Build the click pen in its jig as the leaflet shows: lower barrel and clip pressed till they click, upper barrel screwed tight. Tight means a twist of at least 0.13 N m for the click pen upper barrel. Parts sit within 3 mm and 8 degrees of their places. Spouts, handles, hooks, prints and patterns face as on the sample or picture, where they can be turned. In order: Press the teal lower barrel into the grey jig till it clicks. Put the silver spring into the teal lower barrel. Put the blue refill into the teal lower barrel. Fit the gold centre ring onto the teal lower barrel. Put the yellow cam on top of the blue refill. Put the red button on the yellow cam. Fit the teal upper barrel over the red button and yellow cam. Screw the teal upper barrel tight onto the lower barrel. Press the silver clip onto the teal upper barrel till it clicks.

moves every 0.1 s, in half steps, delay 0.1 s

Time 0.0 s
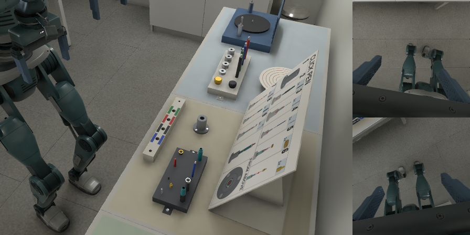C545 R423627419500600500443500418110e373583365 L455616481501600499443500418110e480578551

hold
B505501505
B517502517
B533504532
B546507545
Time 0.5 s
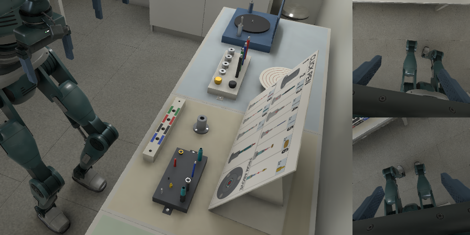C545 R428626419500600499445500416110e378583363 L458616482501600499446500416110e482578552

B553509553
B554509554
B549508548
B538506537
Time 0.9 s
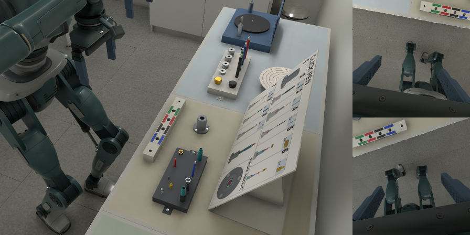C545 R459627420500600499458499409110e414583358 L479617487501600499459500409110e490578559

B522503522
hold
hold
hold
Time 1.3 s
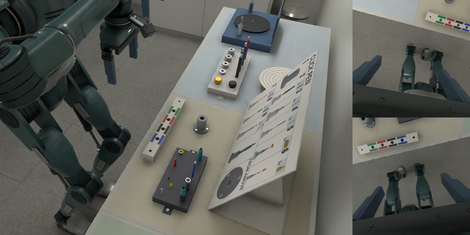C545 R470627422500600499463499407110e435583357 L487617490501600499464500407110e495578563

hold
hold
hold
hold
R508506488500500500460
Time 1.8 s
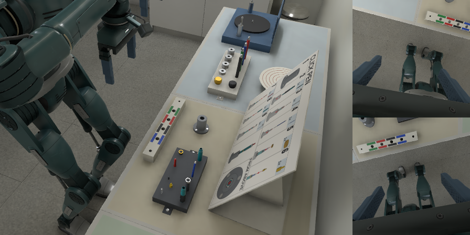C545 R469627422500600499463499407110e433583357 L486616490501600499464500407110e495578563

R519516474500500500460
R535528455500500500460
R546536440500500500460
R553542430500500500460
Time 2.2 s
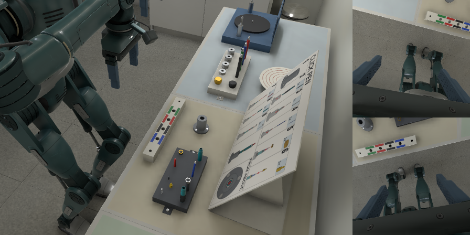C545 R473630416500600499463499407088e432585355 L486616490501600499464500407110e495578563

R557546423500500500460
R558548421501500498460
R557548423501500498462
R557550423e495518496
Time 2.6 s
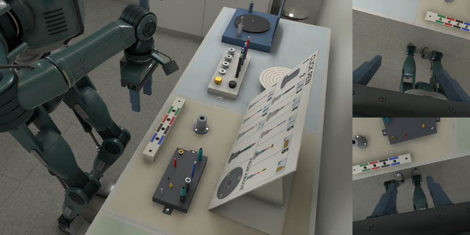C545 R484639401499600500463500407052e429592352 L486616490501600499464500407110e495578563

R559552424
R559554424
R558554426
R555556427
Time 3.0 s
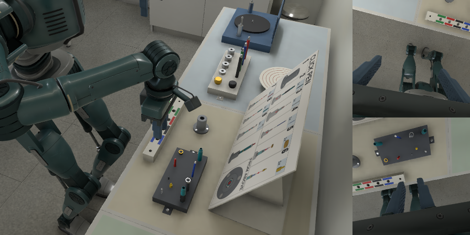C545 R495649386499600500463500407023e429597351 L486616490501600499464500407110e495578563

R556558429499500497500
R550562437
R540560448
R526550468
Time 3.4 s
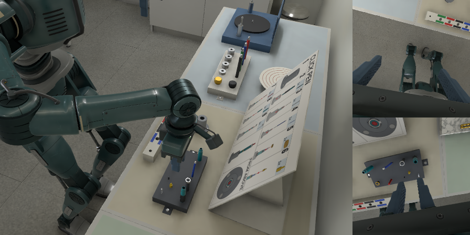C545 R506661371499600500463500407023e434603354 L486616490501600499464500407110e495578563

R513538486
R505520498
hold
hold
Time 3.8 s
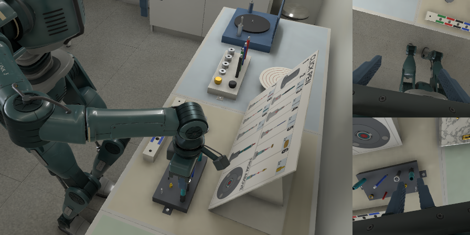C545 R510671365500600500464500407023e436607356 L486616490501600499464500407110e495578563

hold
hold
R497508501
R496518500
R496532500
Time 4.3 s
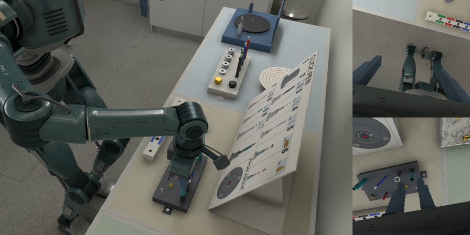C545 R510671365500600500464500407023e436607356 L486616490501600499464500407110e495578563

R498536499
R500532500
R500524500
hold
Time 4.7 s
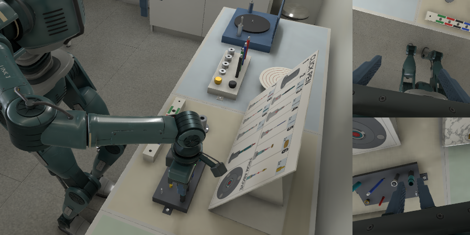C545 R510677365500600500464500407023e436610357 L486616490501600499464500407110e495578563

hold
R500500500
R500500500500500500476
hold
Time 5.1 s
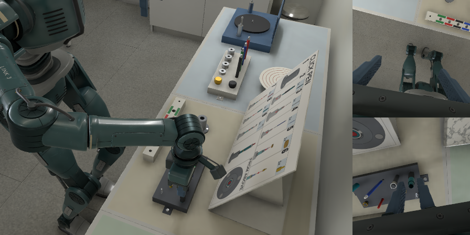C545 R510679365500600500464500407023e436611357 L486616490501600499464500407110e495578563

hold
hold
hold
hold
R500490500
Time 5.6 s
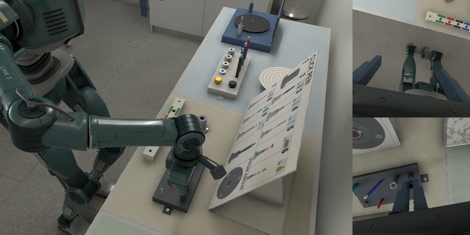C545 R510679365500600500464500407009e436611357 L486616490501600499464500407110e495578563

R500474500
R499450502
R500426504
R504412520
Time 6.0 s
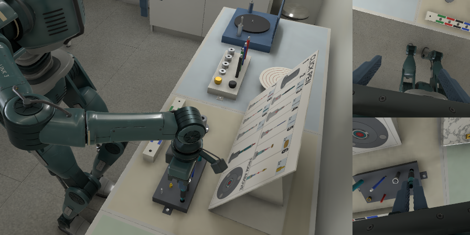C545 R509672365500600500463500407009e436608356 L486616490501600499464500407110e495578563

R511408543
R516424568
R522442588
R523464600e540474537
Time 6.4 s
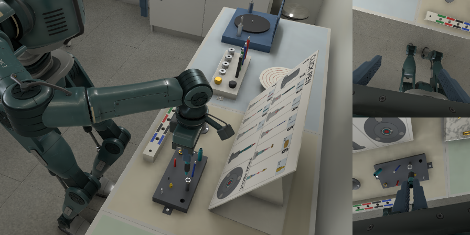C545 R512655375500600500463500407009e438601358 L486616490501600499464500407110e495578563

R525480605e547480545
R525492605e549492550
R526500608502500501500e549502555
R526512608
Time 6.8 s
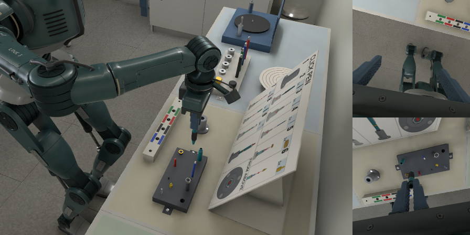C545 R517651394500600500463500407009e448597367 L486616490501600499464500407110e495578563

R526516608
R525524605
R526530603
R524536598
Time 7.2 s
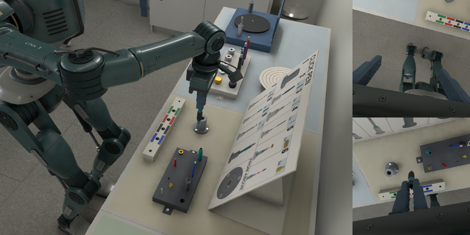C545 R522654417500600500463500407009e457599380 L486617490501600499464500407110e495578563

R520542587
R515544565
R510538536
R505526513
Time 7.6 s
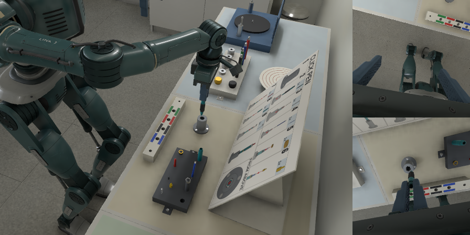C545 R527663436500600500463500407009e464603395 L486616490501600499464500407110e495578563

hold
R500502500
hold
hold
R503510499
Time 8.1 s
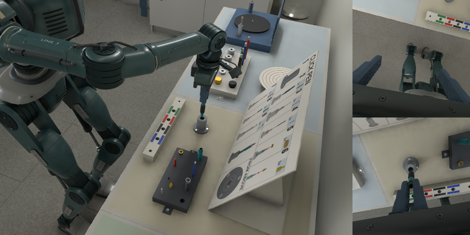C545 R527666437500600500464500407009e464605397 L486616490501600499464500407110e495578563

R504520500
R504528502
R501528503
R500524500
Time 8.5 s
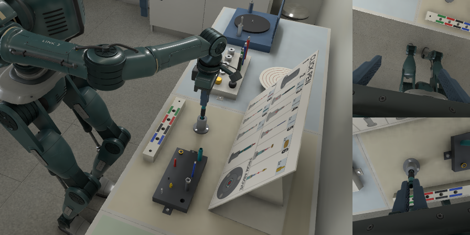C545 R528670437500600500464500407009e464607398 L486616490501600499464500407110e495578563

R500518500
R500514500
R500514500
R500516500
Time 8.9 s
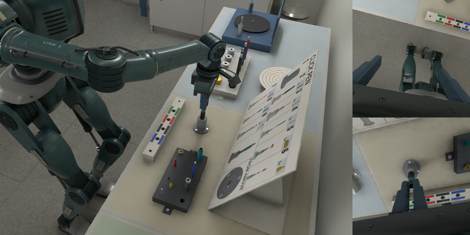C545 R528673437500600500464500407009e464609398 L486616490501600499464500407110e495578563

R500518500
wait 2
R500508500
hold
R500510500
R500518500
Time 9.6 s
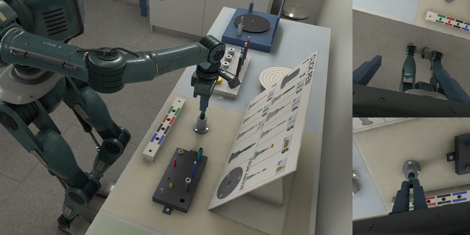C545 R528675437500600500464500407009e464610399 L486616490501600499464500407110e495578563

R500528500
R500536500
R500538500
R500536500
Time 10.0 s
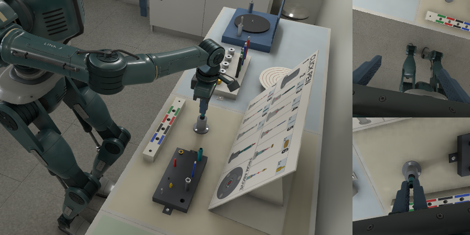C545 R528678437500600500463500407009e464611399 L486616490501600499464500407110e495578563

R500536500
R500540500
R500542500
R500544500
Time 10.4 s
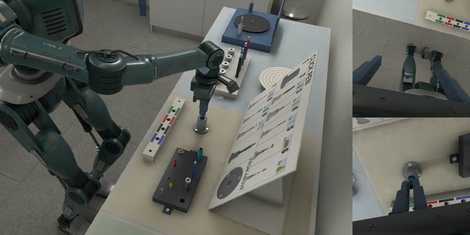C545 R528679437501600499464500407009e464612400 L485616490501600499464500407110e495578563

R500546500
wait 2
R498526499
R498506499
R500500500
R500496500
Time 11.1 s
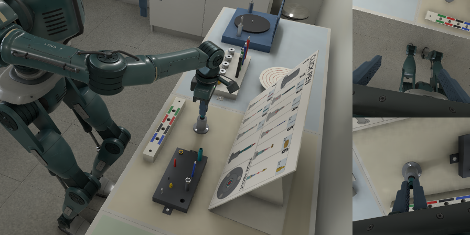C545 R528679437501600499464500407009e464612400 L486617490501600499464500407110e495578563

R500494500
hold
hold
hold
R500494500500500500510
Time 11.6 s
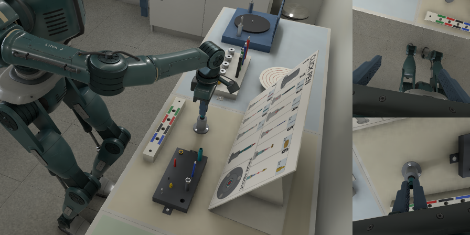C545 R528679437500600500464500407009e464612399 L486616490501600499464500407110e495578563

R500494500500500500508
hold
hold
R498494499
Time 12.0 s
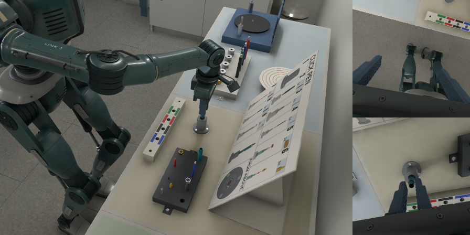C545 R528678437500600500464500407017e464612399 L486616490501600499464500407110e495578563

R497480496
R491470482
R480470457
R468478432
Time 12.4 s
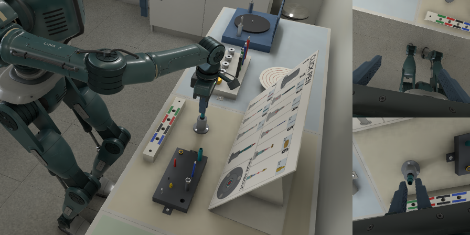C545 R528676436500600499464500407017e464610397 L486616490501600499464500407110e495578563

R460486412
R455496403
R455500403
R455504403
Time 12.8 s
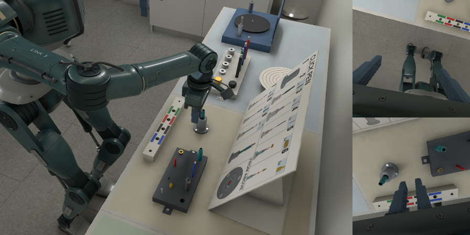C545 R520672419500600500464500407017e457607379 L486616490501600499464500407110e495578563

R455508403
R455512403
R455514403
R455516403500500500500
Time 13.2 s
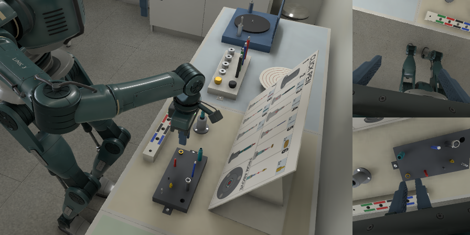C545 R510673398500600500464500407017e445607364 L486616490501600499464500407110e495578563

R455522403
R457528409
R463532420
R473534441
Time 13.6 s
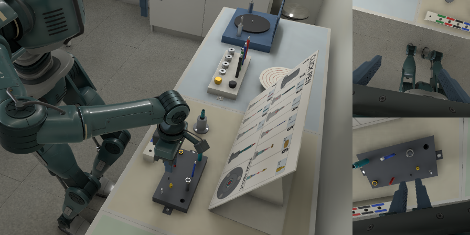C545 R501677378500600500464500407017e431608353 L486616490501600499464500407110e495578563

R485534466
R494524488
R499512497
hold
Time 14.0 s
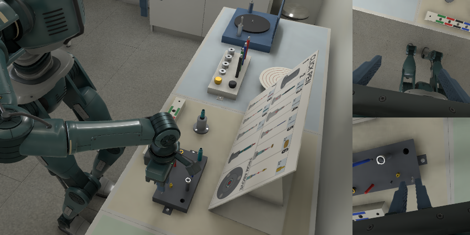C545 R496684370500600500464500407017e427611351 L486616490501600499464500407110e495578563

hold
hold
R500506500
R500512500
R500518500
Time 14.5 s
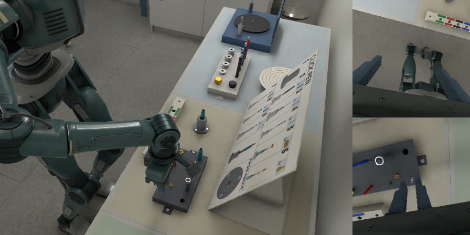C545 R497684370500600500464500407017e427611351 L486616490501600499464500407110e495578563

R502520501
R500518500
R500514500
hold
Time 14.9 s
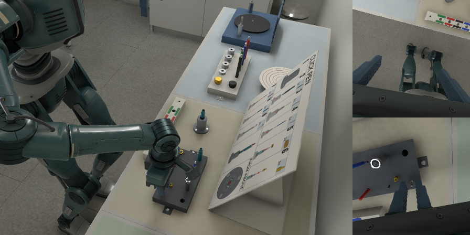C545 R497688370500600500464500407017e427613351 L486616490501600499464500407110e495578563

hold
hold
R500500500500500500483
hold
hold
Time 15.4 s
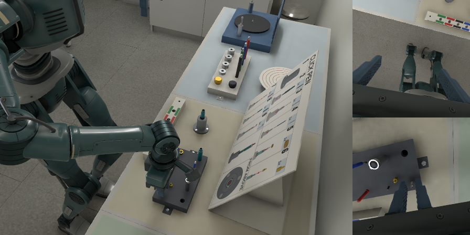C545 R497689370500600500464500407016e427613351 L486616490501600499464500407110e495578563

hold
hold
hold
R500490500
R500474500e495484496
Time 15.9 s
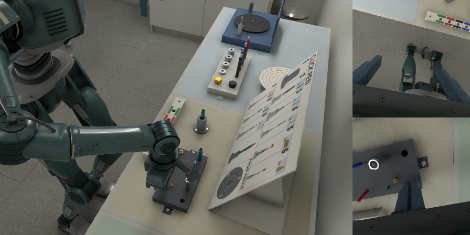C545 R497689370500600500464500407003e427613351 L486616490501600499464500407110e495578563

R506460512e507474499
R515452534e519474507
R527452559e532484517
R537454580e546488529
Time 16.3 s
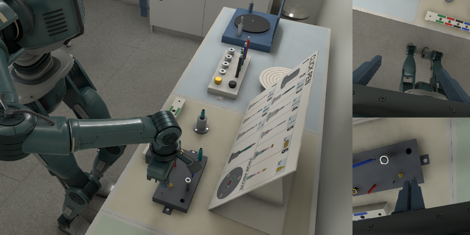C545 R497683371500600500464500407003e429609351 L486617490501600499464500407110e495578563

R543464591e557486538
R547466596e565490549
R547472596e564494555
R546474598e564494562
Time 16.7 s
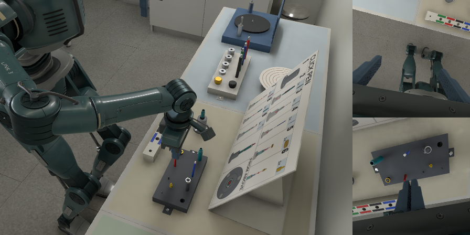C545 R507674391500600500464500407003e440607359 L486617490501600499464500407110e495578563

R546478598e561494567
R546480598e560494573
R548484598
R548488598
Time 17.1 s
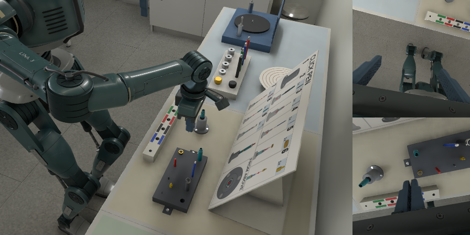C545 R517669411500600500464500407003e453605373 L486617490501600499464500407110e495577563

R546494598
R542504589
R532514568
R519524540
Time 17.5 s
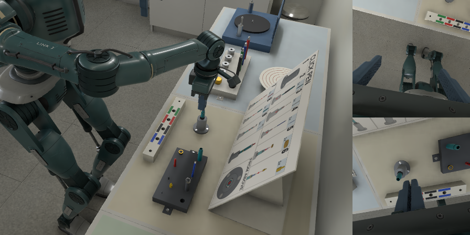C545 R527667431500600500464500407003e463606392 L486616490501600499464500407110e495578563

R508524515
hold
hold
hold
